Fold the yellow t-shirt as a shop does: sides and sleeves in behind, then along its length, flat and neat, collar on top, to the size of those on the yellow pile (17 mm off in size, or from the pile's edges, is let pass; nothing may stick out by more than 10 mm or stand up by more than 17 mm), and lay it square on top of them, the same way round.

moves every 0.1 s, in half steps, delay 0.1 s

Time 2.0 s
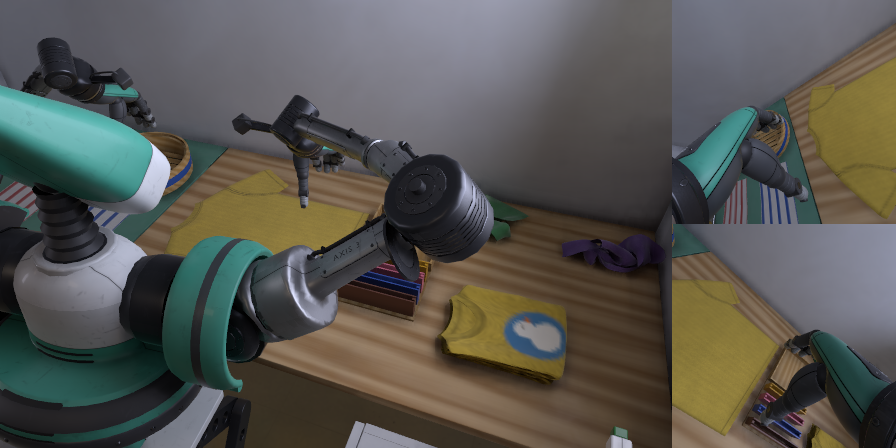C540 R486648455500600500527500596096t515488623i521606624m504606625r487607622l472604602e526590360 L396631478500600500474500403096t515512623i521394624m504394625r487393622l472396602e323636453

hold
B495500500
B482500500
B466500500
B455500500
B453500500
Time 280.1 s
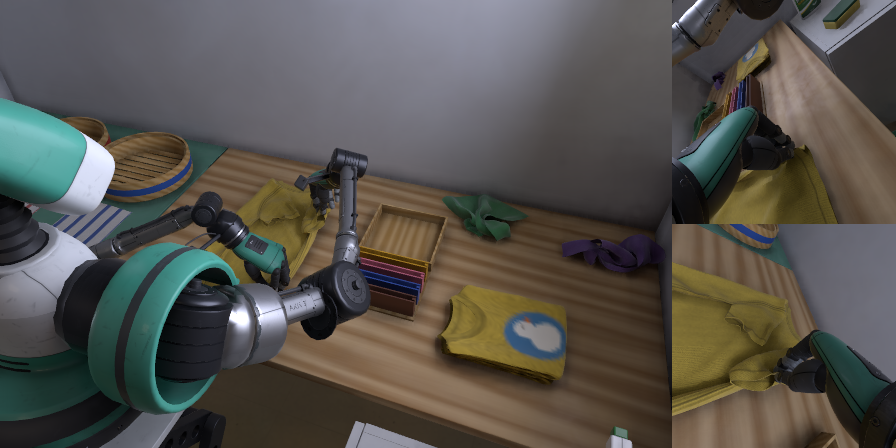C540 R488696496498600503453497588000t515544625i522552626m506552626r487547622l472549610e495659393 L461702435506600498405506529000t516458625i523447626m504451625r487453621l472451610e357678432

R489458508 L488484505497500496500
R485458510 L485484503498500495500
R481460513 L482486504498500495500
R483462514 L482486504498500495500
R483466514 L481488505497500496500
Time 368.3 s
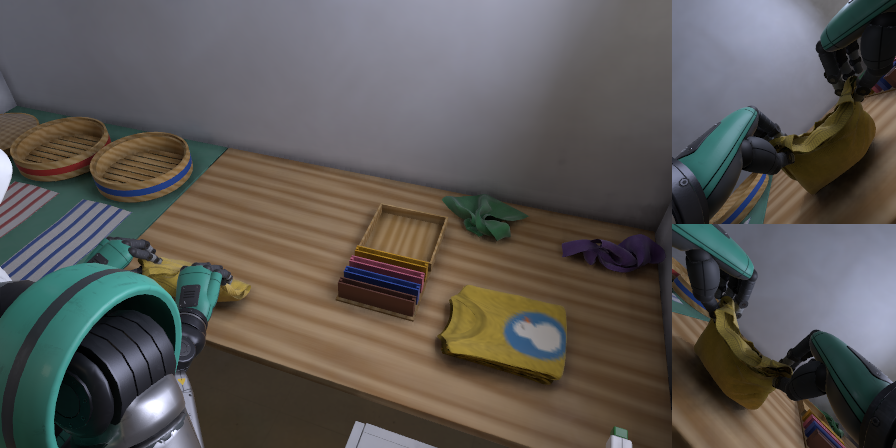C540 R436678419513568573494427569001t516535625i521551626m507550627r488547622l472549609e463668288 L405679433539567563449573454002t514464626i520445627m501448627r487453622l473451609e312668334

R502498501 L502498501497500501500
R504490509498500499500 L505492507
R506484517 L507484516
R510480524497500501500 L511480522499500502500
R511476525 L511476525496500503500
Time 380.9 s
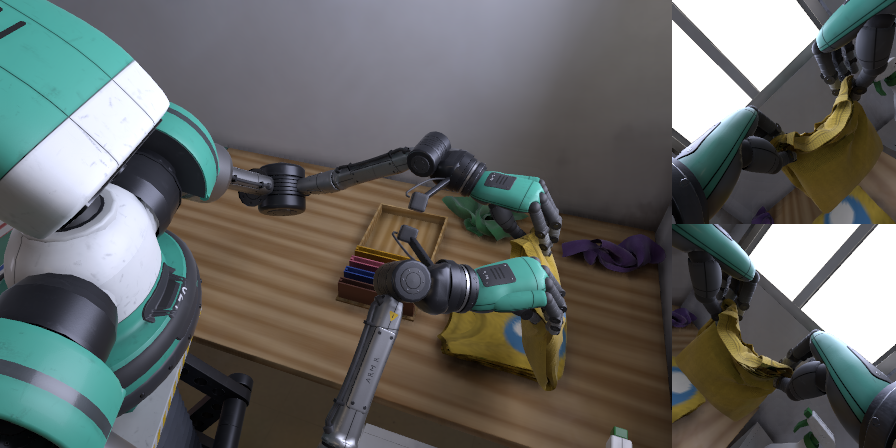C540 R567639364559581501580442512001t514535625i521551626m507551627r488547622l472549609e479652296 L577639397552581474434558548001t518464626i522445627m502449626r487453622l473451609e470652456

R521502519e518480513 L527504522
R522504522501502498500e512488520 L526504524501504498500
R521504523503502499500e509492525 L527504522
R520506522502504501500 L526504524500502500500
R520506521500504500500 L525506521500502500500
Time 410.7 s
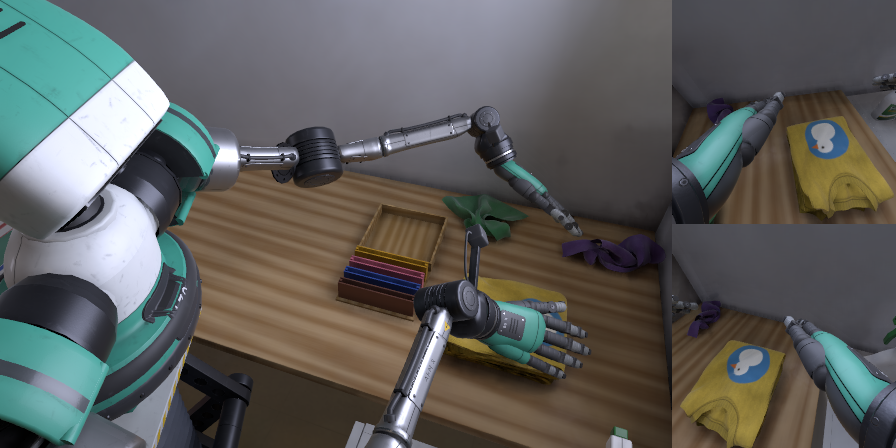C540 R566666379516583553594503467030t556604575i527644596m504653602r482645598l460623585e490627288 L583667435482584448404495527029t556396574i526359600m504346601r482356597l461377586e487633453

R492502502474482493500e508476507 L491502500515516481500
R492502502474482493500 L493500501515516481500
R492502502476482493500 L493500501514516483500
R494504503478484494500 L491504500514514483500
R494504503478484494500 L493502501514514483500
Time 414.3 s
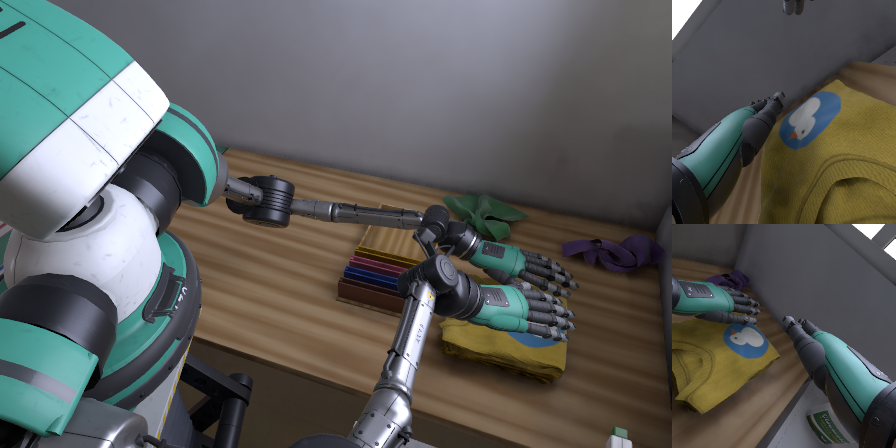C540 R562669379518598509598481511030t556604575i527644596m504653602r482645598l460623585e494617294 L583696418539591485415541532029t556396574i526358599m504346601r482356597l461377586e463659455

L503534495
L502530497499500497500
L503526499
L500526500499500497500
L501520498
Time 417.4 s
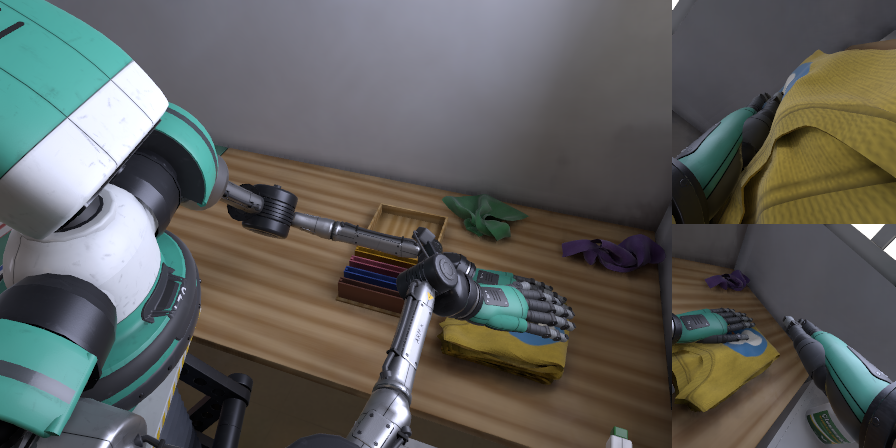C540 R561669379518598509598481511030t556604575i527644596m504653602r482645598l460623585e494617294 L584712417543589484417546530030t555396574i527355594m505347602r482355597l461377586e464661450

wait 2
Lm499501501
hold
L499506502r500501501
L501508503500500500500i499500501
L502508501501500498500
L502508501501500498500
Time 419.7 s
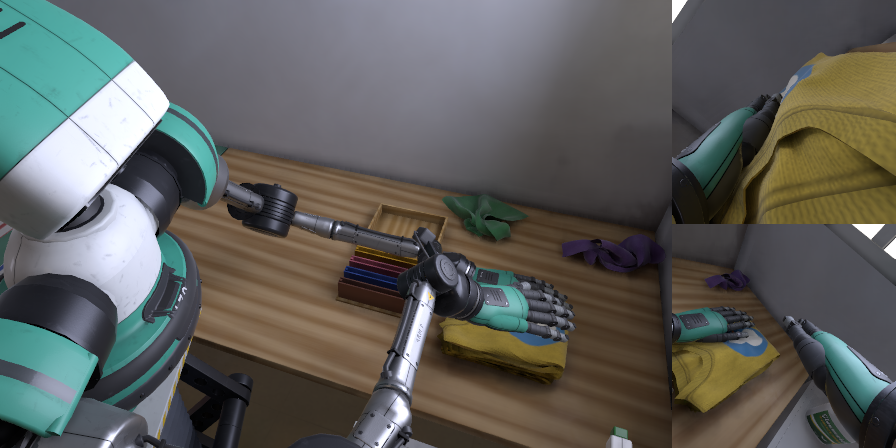C540 R562669379518598509598481511030t556604575i527644596m504653602r482645598l460623585e494617294 L584711417545588484417548530028t551395575i527357597m505347602r482356598l461377586e464661451

L499468497t503500500r500500499
L498472499501500503500t504501500
L497478498
L497484496
L499488490t501500500
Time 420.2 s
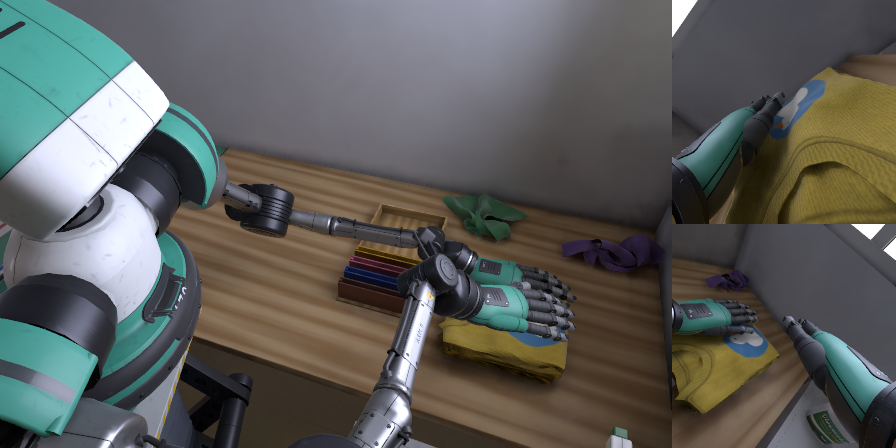C540 R562669379518598509598481511030t556604575i527644596m504653602r482645598l460623585e494617294 L584704416543589484417546531029t555396575i526356597m505347602r482356597l461377586e462662451

L496492482t501500500
L493492471t499500500
L490494465t498499500
L489496459t500500499
L490496457t501500500
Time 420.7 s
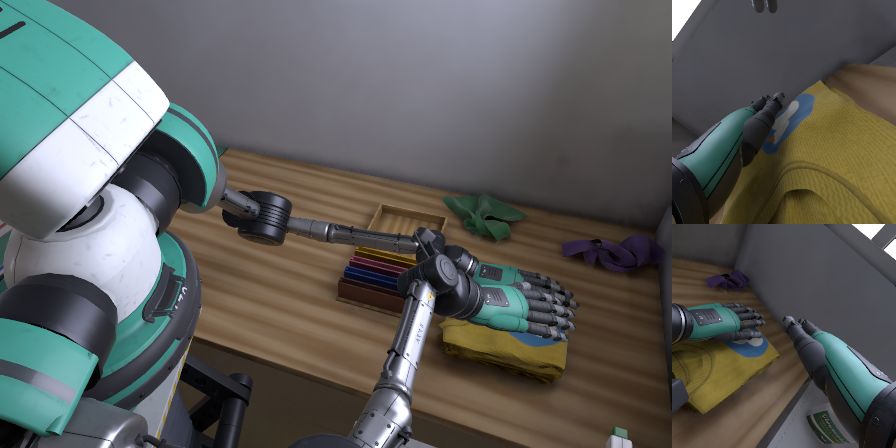C540 R562669379518598509598481511030t556604575i527644596m504653602r482645598l460623585e494617294 L582702410543589484417546531029t555396575i526356597m505347602r482356597l461377586e461664448

L490494456
L491496458
L491498463
L492500473
L495500481
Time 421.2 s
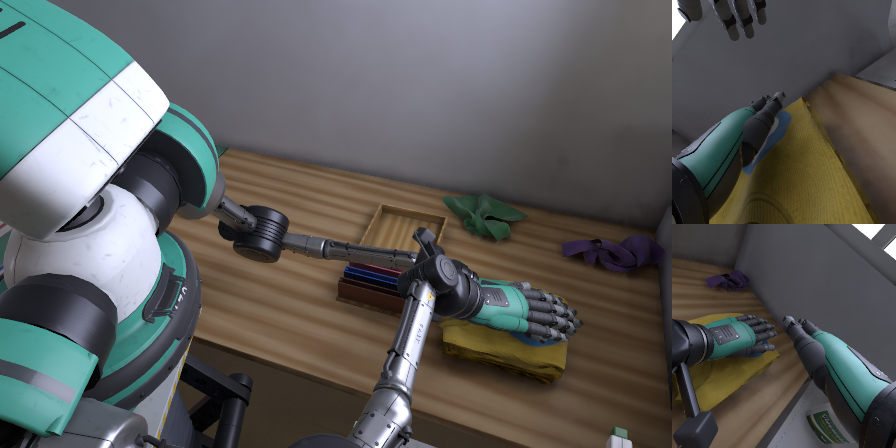C540 R562669379518598509598481511030t556604575i527644596m504653602r482645598l460623585e494617294 L580701398543589484417546531030t556396575i526356597m505347602r482356597l461377586e459669440

L498506487
L499514490
L498522492
L498526495
L499526497
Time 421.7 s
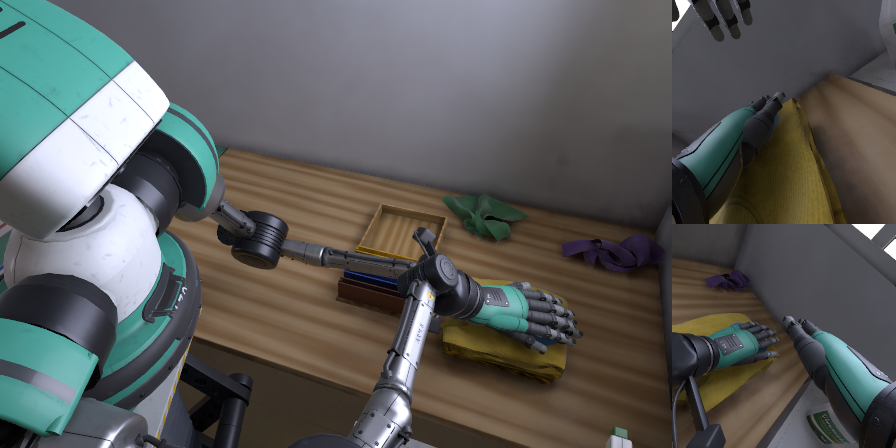C540 R562669379518598509598481511030t556604575i527644596m504653602r482645598l460623585e494617294 L579705396543589484417546531030t556396575i526356597m505347602r482356597l461377586e459670438

L499522497499500497500
L498516499
hold
L500502500
hold
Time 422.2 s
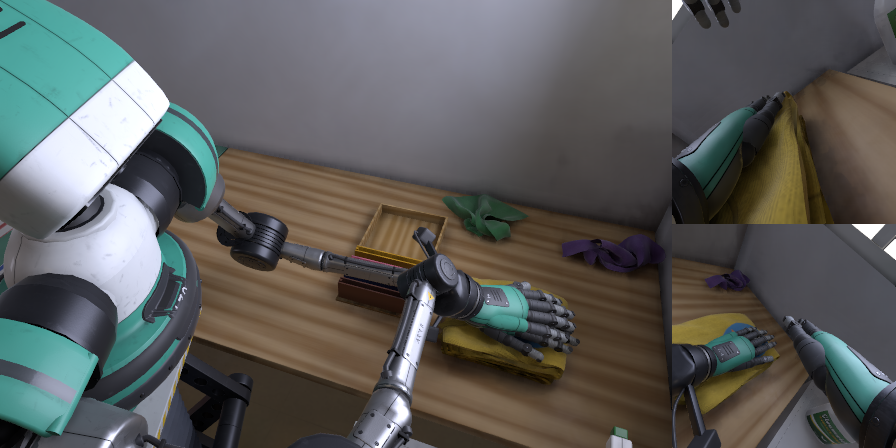C540 R562669379518598509598481511030t556604575i527644596m504653602r482645598l460623585e494617294 L579709395544588484417547531030t556396575i526356597m505347602r482356597l461377586e459670438

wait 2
L500500500
L500504500
L500508500
L500508500
L500508500
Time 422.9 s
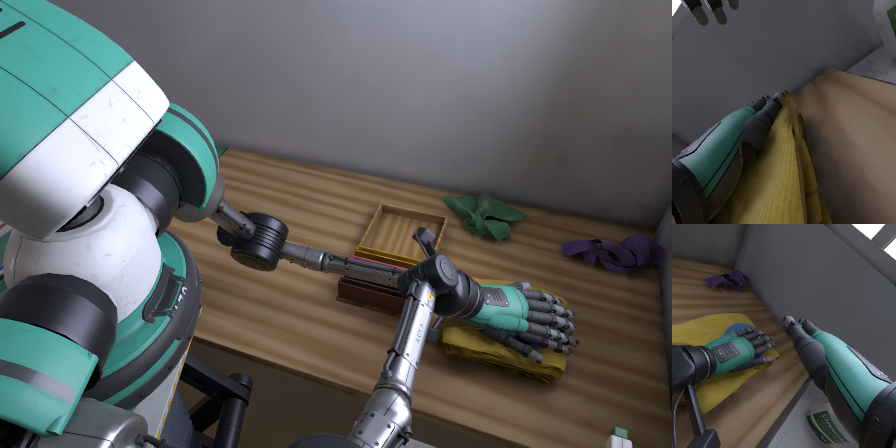C540 R562669379518598509598481511030t556604575i527644596m504653602r482645598l460623585e494617294 L579710395544588484417547531030t556396575i526356597m505347602r482356597l461377586e459670437

L500508500
L498508499
L498508499
L500510500
L500510500
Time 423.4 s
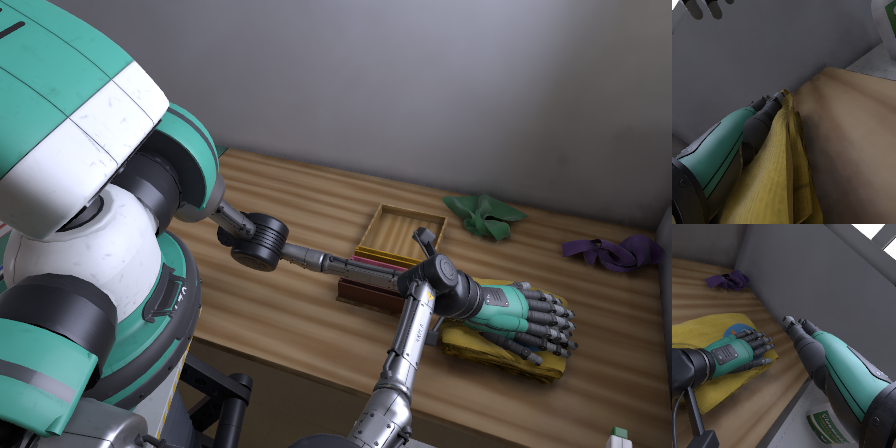C540 R561669379518598509598481511030t556604575i527644596m504653602r482645598l460623585e494617294 L579712395544588484417547531030t556396575i526356597m505347602r482356597l461377586e459670437

L499512502
L499514502t501500499
Li501501501
hold
Lt501501500i500502501
hold
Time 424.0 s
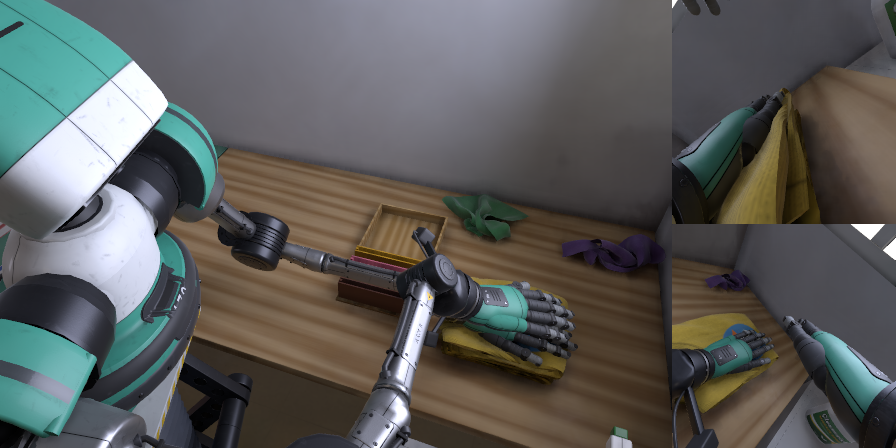C540 R561669379518598509598481511030t556604575i527644596m504653602r482645598l460623585e494617294 L579713396544588484417547531029t555396574i527356596m505347602r482355597l461377586e460670437

Lt501501501
Li500501501
Li500501502
hold
hold
L498502499
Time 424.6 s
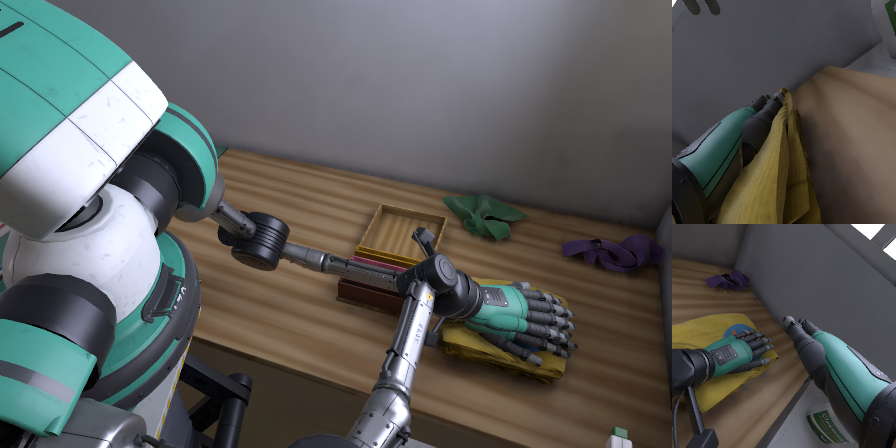C540 R561669379518598509598481511030t556604575i527644596m504653602r482645598l460623585e494617294 L579713396544588484417547531029t556396574i527357597m505347602r482355597l461377586e460670437

L497490501
L499478502
L501466503500500500500
L501462503i500499499
L501460503502500501500
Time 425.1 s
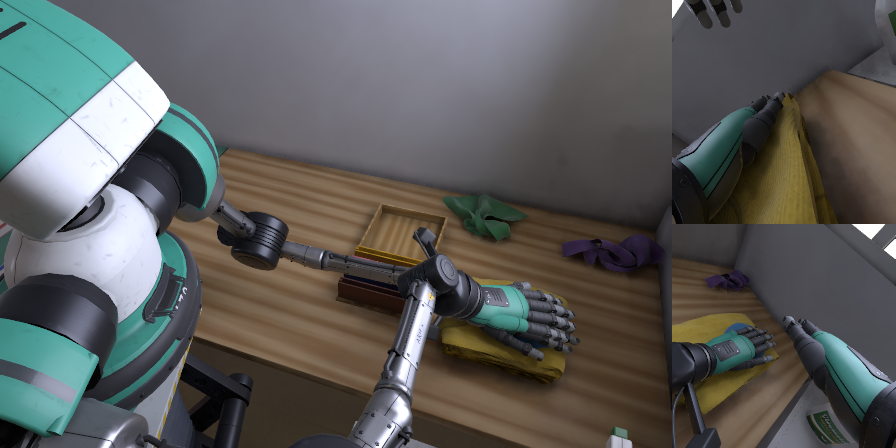C540 R562669379518598509598481511030t556604575i527644596m504653602r482645598l460623585e494617294 L579708396544589484417546531029t556396574i527358598m505347602r482356597l461377586e459670438

L500460504501502503500
L501462507502504505500
L501462510502508508500
L500460512502510508500
L500460516502510508500
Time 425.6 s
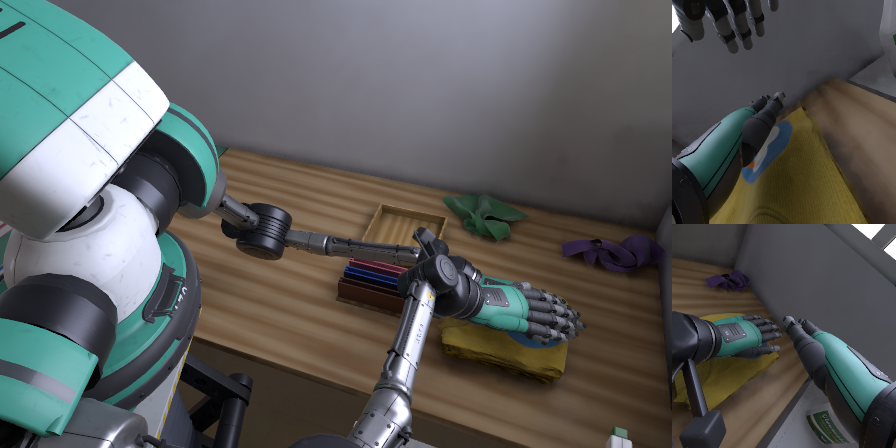C540 R562669379518598509598481511030t556604575i527644596m504653602r482645598l460623585e494617294 L579698398539591484416542535030t556396574i527357597m505347602r482356597l461377586e461667442

L500458521502510508500
L501460526501508510500
L502462529501510510500
L502462533501510510500
L502462538501510510500
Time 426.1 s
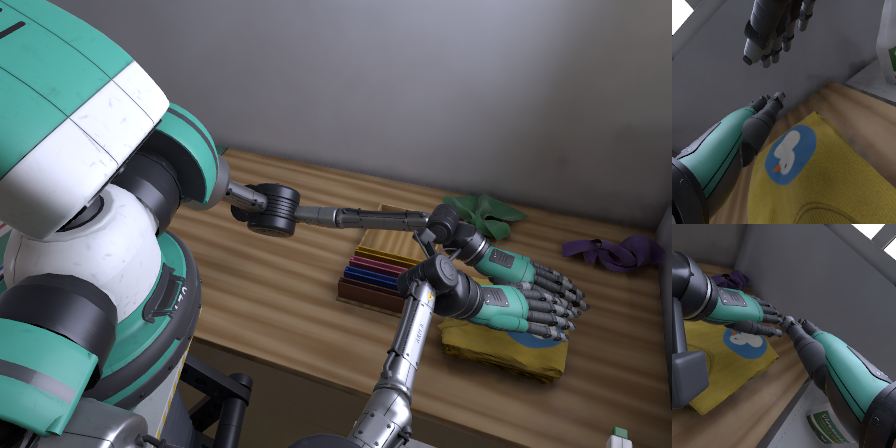C540 R562669379518598509598481511030t556604575i527644596m504653602r482645598l460623585e494617294 L579687404530594482417535543030t556396574i527357597m505347602r482356597l461377586e466661450

L500464541501508510500
L501466544502508508500
L501468547502510508500
L500470548501510510500
L500472548502508508500
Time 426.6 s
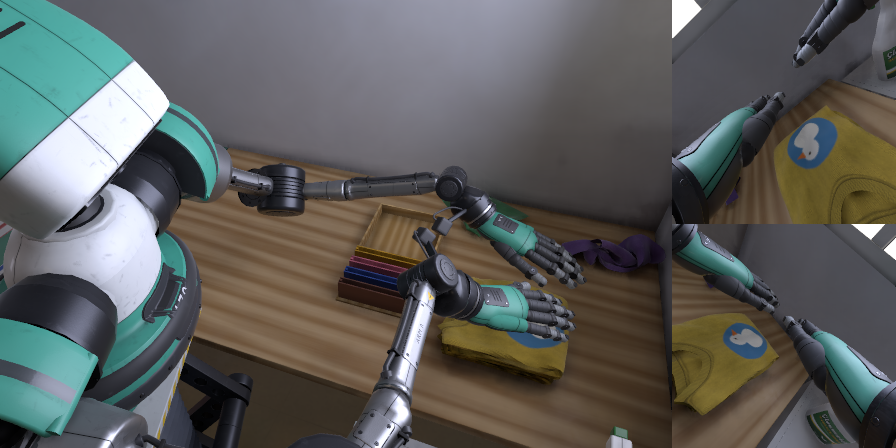C540 R562669379518598509598481511030t556604575i527644596m504653602r482645598l460623585e494617294 L579678416521596482418527550030t556396574i527357597m505347602r482356597l461377586e470653456

L502476549502508508500
L500478548502508508500
L500478548502506508500
L501482547503506506500
L502486542502506505500
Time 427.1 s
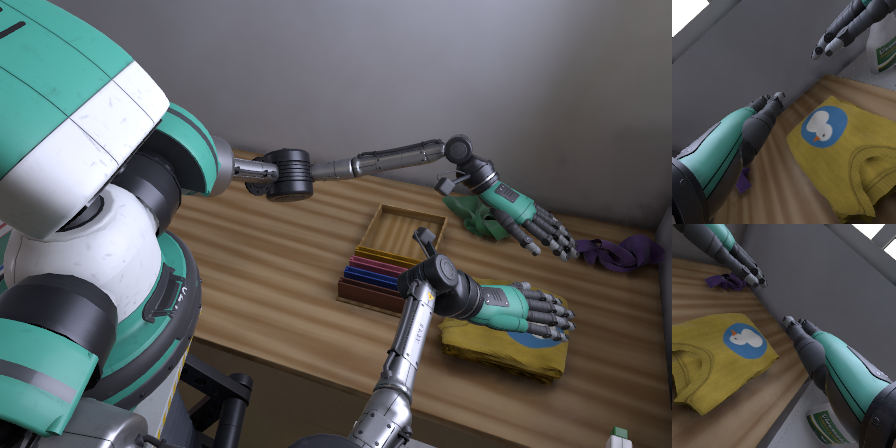C540 R562669379518598509598481511030t556604575i527644596m504653602r482645598l460623585e494617294 L579672429512598482420520556030t556396574i527357597m505347602r482356597l461377586e473647459

L501488539502506505500
L499490534502504505500
L499494518
hold
L500500500
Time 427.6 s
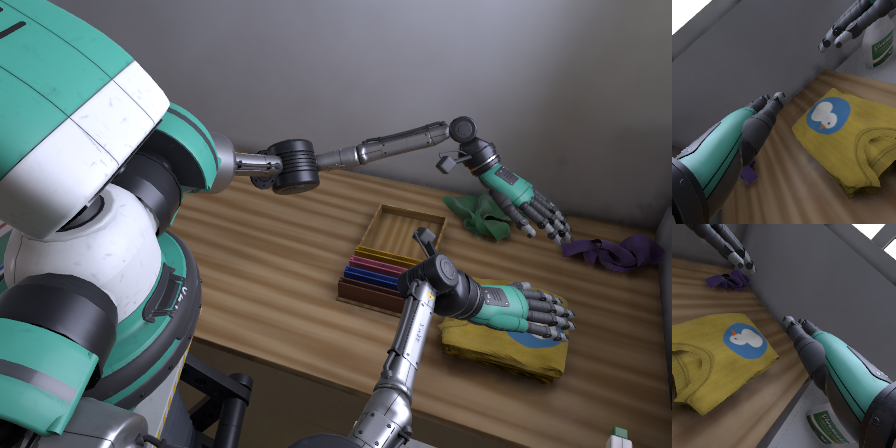C540 R562669379518598509598481511030t556604575i527644596m504653602r482645598l460623585e494617294 L579670437508598483421517560030t556396574i527357597m505347602r482356597l461377586e476642460

hold
L499500497
L498504487501498498500
L499510474499496497500
L497514464498494495500
L496514461498494492500
L496518459498492492500
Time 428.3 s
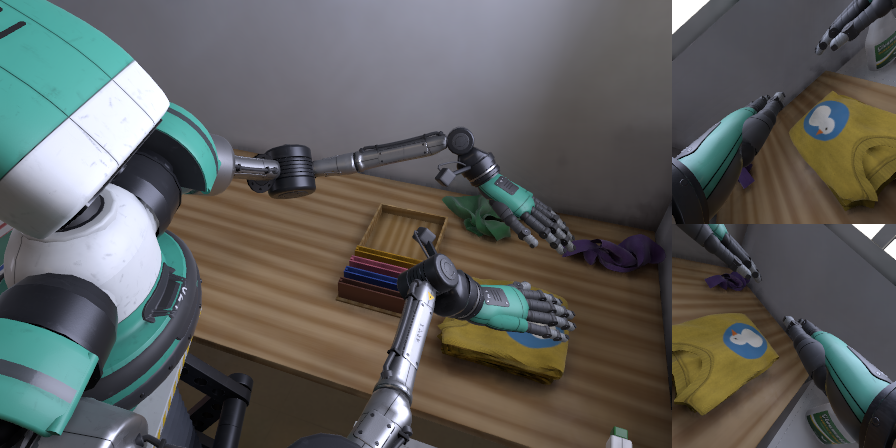C540 R562669379518598509598481511030t556604575i527644596m504653602r482645598l460623585e494617294 L579672431511598483420519557030t556396574i527357597m505347602r482356597l461377586e474645460

L495520456498492492500
L496524454498492492500
L496528454498492492500
L496532454498490492500
L497532457499490490500
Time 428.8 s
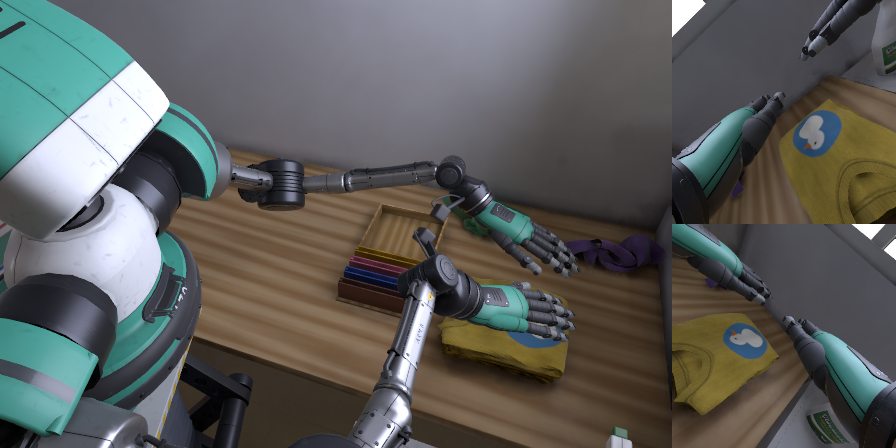C540 R562669379518598509598481511030t556604575i527644596m504653602r482645598l460623585e494617294 L578679418521596482417527549030t556396574i527357597m505347602r482356597l461377586e469653457

L497534460497490489500
L496536461497490489500
L496538461496490491500
L496540466499490490500
L497540469499490490500
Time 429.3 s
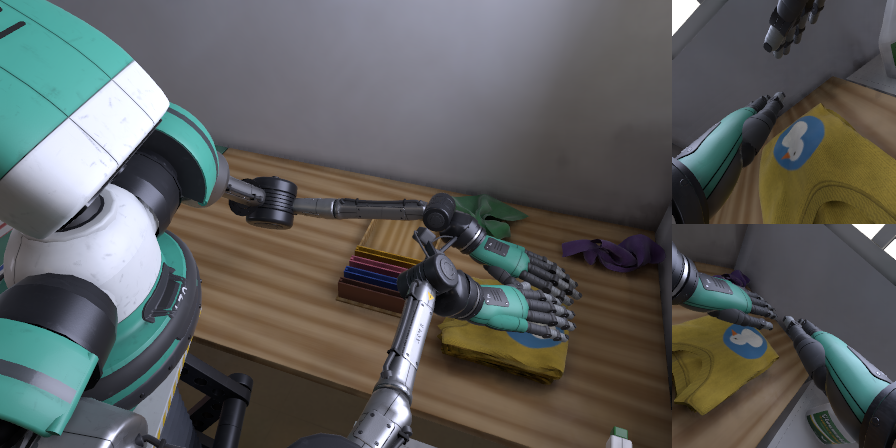C540 R562669379518598509598481511030t556604575i527644596m504653602r482645598l460623585e494617294 L578688409530594482416535541030t556396574i527357597m505347602r482356597l461377586e465659453

L495540472499490490500
L498540476499490490500
L498538478498490492500
L498536483498492492500
L496536486498494492500
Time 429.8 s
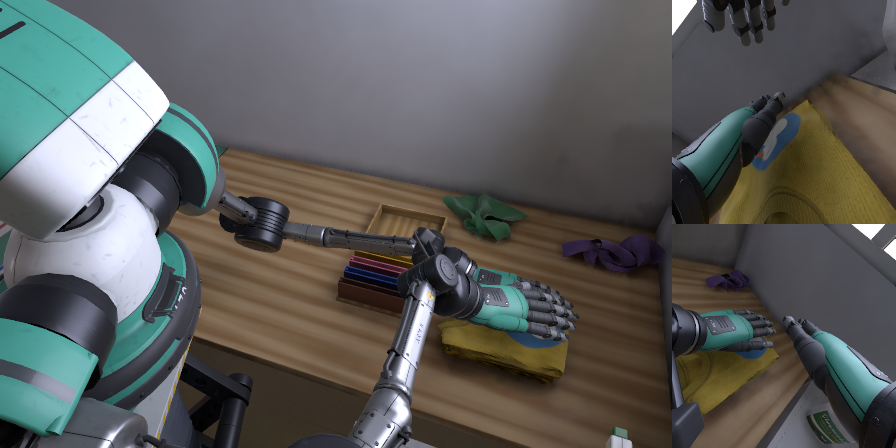C540 R562669379518598509598481511030t556604575i527644596m504653602r482645598l460623585e494617294 L578699402539591484416542533030t556396574i527357597m505347602r482356597l461377586e460666446

L499536490498496495500
L499534490499498497500
L499530493499498497500
L498528495499500497500
L499520497
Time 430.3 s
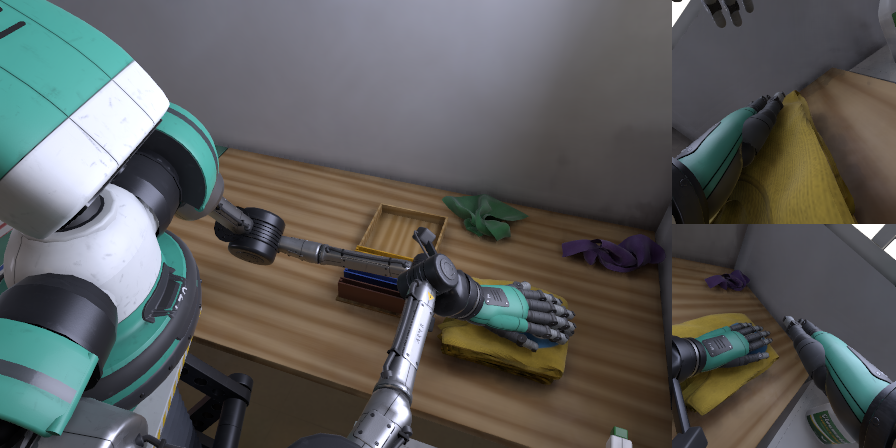C540 R562669379518598509598481511030t556604575i527644596m504653602r482645598l460623585e494617294 L578708399543589484417546530030t556396574i527357597m505347602r482356597l461377586e457669441

L502512501
L502508501
L500508500t499500500
L498508499
L498510499
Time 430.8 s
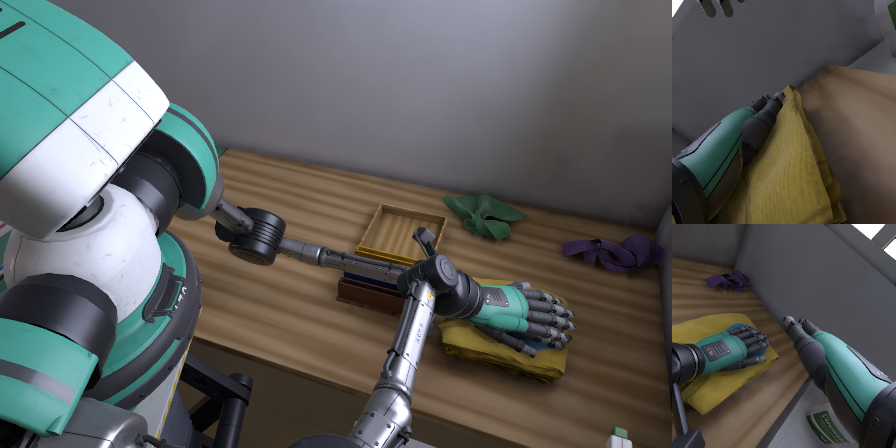C540 R562669379518598509598481511030t556604575i527644596m504653602r482645598l460623585e494617294 L578711399544588484417547531029t555396574i527357597m505347602r482356597l461377586e457669441

L500510500
L500510500t501500500
hold
L499506502500500500500l499500499
hold
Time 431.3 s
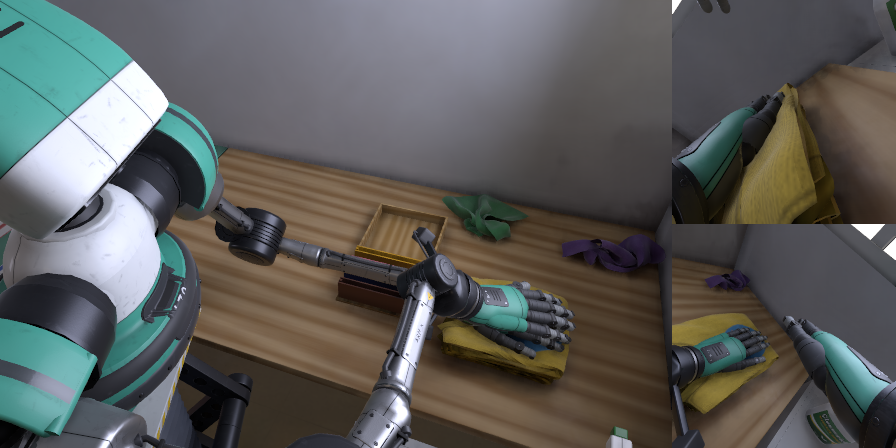C540 R561669379518598509598481511030t556604575i527644596m504653602r482645598l460623585e494617294 L578712399544588484417547531029t556396574i527356596m505347602r482356597l461377586e458669441

hold
L500506500
Li499501501
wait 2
L502506501
Li500501502
L503506499
L504506500
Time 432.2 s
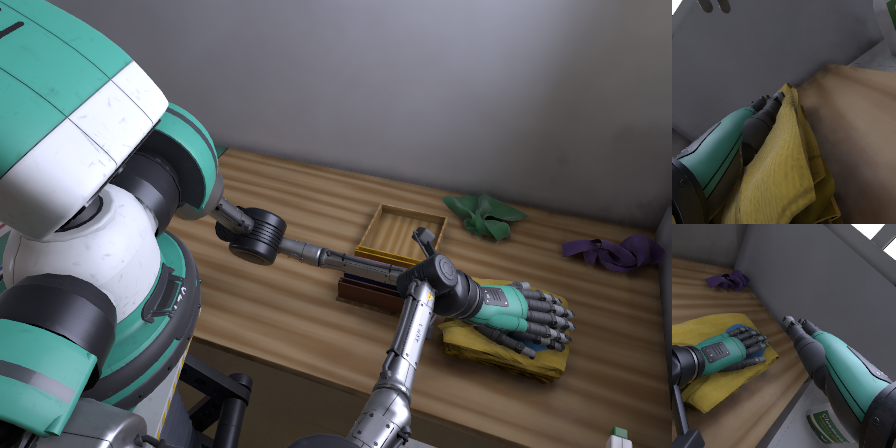C540 R561669379518598509598481511030t556604575i527644596m504653602r482645598l460623585e494617294 L578712399544588484417547531030t556396574i526356596m505347602r482356597l460377585e458669441

L505506498i500501500
Li500500499
L504506500t499500501i500501500
L504506500
hold
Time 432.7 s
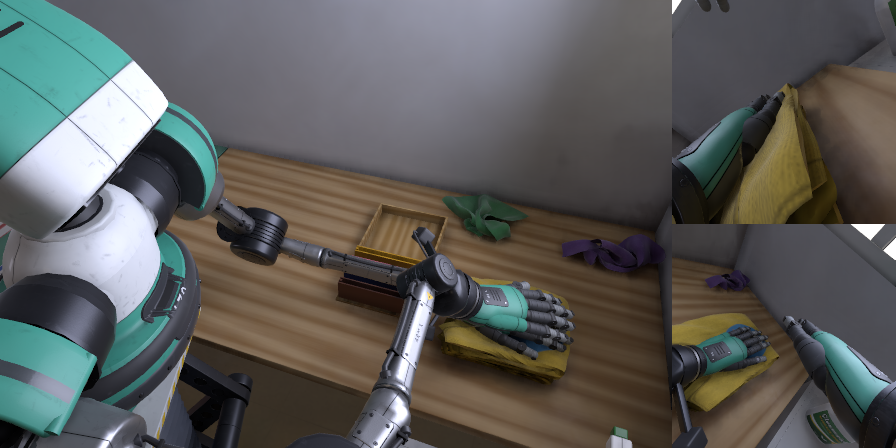C540 R561669379518598509598481511030t556604575i527644596m504653602r482645598l460623585e494617294 L579713399544588484417547531029t556396574i527357596m505347602r482356597l460377585e459669440

Lt498500500
hold
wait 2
Lt498499501
L500498500t497499501
L502486501
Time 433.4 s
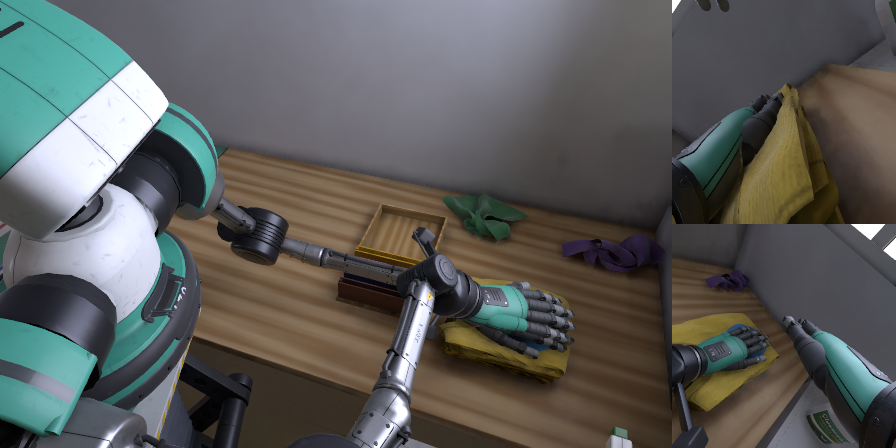C540 R561669379518598509598481511030t556604575i527644596m504653602r482645598l460623585e494617294 L579713399544588483417547531029t554396574i527357597m505347602r482356597l460377585e459669440

L502474501t498500500
L502464501i500499500
L500462500499502502500t503500500
L501460503498504503500t504501500
L503458511497508505500
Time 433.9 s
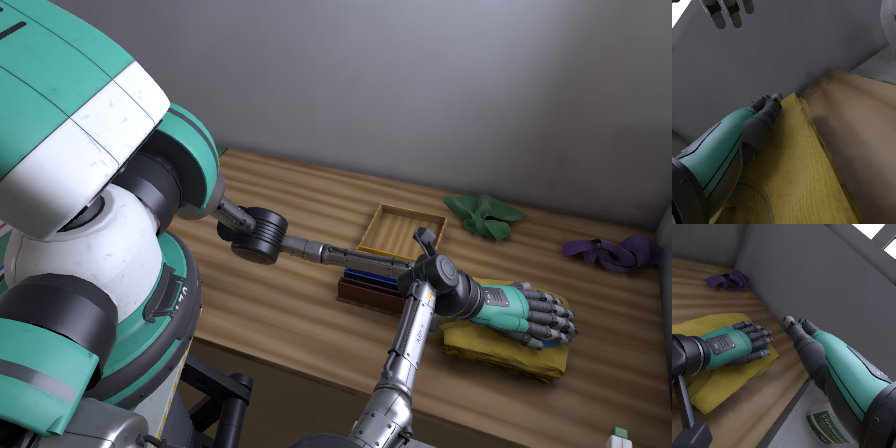C540 R562669379518598509598481511030t556604575i527644596m504653602r482645598l460623585e494617294 L579706399543589483417546531029t552395575i527356597m505347602r482356597l460377585e459669441

L504456521495510509500i500500499
L507458532496512511500
L510456540494512510500i500501500
L512456548494512510500i500500501
L514456553494512510500
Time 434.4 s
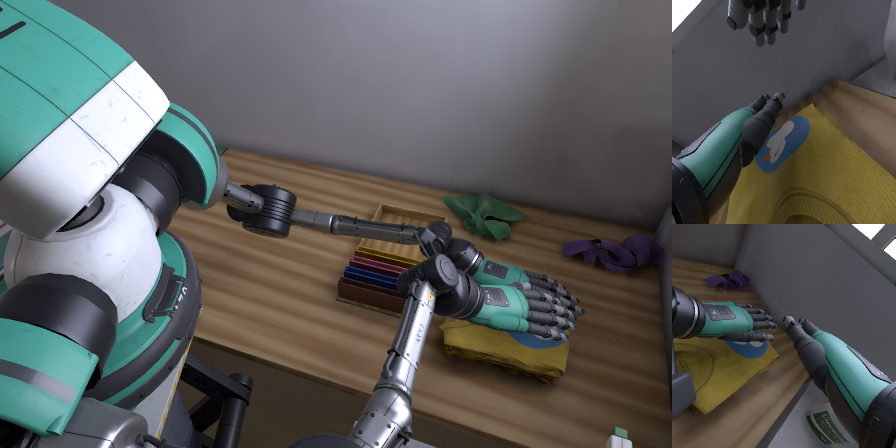C540 R562669379518598509598481511030t556604575i527644596m504653602r482645598l460623585e494617294 L581693406534591476417541537029t555396575i527357597m505347602r482356597l460377585e465658454

R501498498503502502500 L514456553493514512500
R504496497508506502500 L511460550493514512500i500501500
R505494496511508504500 L510464540493512512500
R504492497515510506500 L506472526491506516500
R505492498517512507500 L505476516487500518500i500501500
